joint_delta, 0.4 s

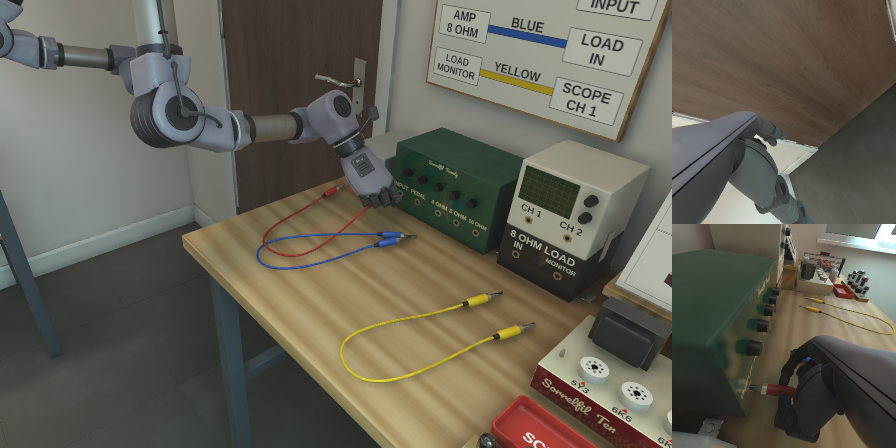R joints -19 24 100 -14 -71 127, 349 -500 34, 45 3 -89, -22 -97 -14, 2, tips 14 34 108, 22 56 110, 5 45 63, -12 43 56, -28 40 51. L joints -43 5 120 157 49 -166, 193 245 -25, -12 32 -94, -99 -11 9, 96, tips 15 12 123, 26 -105 124, 5 -106 125, -16 -106 122, -40 -102 103. Torso joints 597. Base. Camera -324 -1095 542, 56 63 -54, 76 -65 3

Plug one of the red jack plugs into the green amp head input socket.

R534486479489503499498t506520489i499480485m500500499r500500499l500500500 L504500499501502499500 B500500500
